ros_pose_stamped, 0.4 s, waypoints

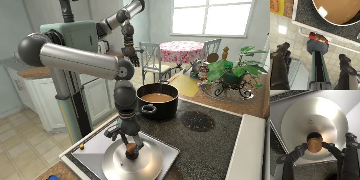R 623 -382 78, 1 0 -100, -93 37 -1, 35, tips 0 -28 145, 23 85 142, 0 24 146, -23 84 143. L 400 94 220, 0 0 -100, 0 -100 0, 126, tips 0 76 145, 23 -74 147, 0 -74 147, -23 -74 147. Base. Camera 850 -762 550, -40 80 -45, 91 42 -6
right_pose: {position: {x: 0.6228, y: -0.3818, z: 0.0779}, orientation: {x: -0.561, y: 0.828, z: -0.001, w: 0.004}}
right_gripper: {position: 0.0345}
right_thumb: {thumb_x: 0.0000, thumb_y: -0.0283, thumb_z: 0.1446}
right_index: {index_x: 0.0230, index_y: 0.0848, index_z: 0.1424}
right_middle: {middle_x: 0.0000, middle_y: 0.0239, middle_z: 0.1463}
right_ring: {ring_x: -0.0230, ring_y: 0.0838, ring_z: 0.1432}
left_pose: {position: {x: 0.4002, y: 0.0939, z: 0.2195}, orientation: {x: -1.000, y: 0.000, z: 0.001, w: 0.001}}
left_gripper: {position: 0.1261}
left_thumb: {thumb_x: 0.0000, thumb_y: 0.0757, thumb_z: 0.1449}
left_index: {index_x: 0.0230, index_y: -0.0741, index_z: 0.1465}
left_middle: {middle_x: 0.0000, middle_y: -0.0741, middle_z: 0.1465}
left_ring: {ring_x: -0.0230, ring_y: -0.0741, ring_z: 0.1465}
base: {forward: 0.0000, left: 0.0000, turn_left: 0.000}

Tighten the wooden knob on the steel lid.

right_pose: {position: {x: 0.6237, y: -0.3813, z: 0.0777}, orientation: {x: -0.144, y: 0.989, z: 0.002, w: 0.003}}
right_gripper: {position: 0.0195}
right_thumb: {thumb_x: 0.0000, thumb_y: -0.0182, thumb_z: 0.1420}
right_index: {index_x: 0.0230, index_y: 0.0824, index_z: 0.1431}
right_middle: {middle_x: 0.0000, middle_y: 0.0095, middle_z: 0.1418}
right_ring: {ring_x: -0.0230, ring_y: 0.0885, ring_z: 0.1396}
left_pose: {position: {x: 0.4000, y: 0.0935, z: 0.2196}, orientation: {x: -1.000, y: 0.000, z: 0.001, w: 0.000}}
base: {forward: 0.0000, left: 0.0001, turn_left: 0.000}
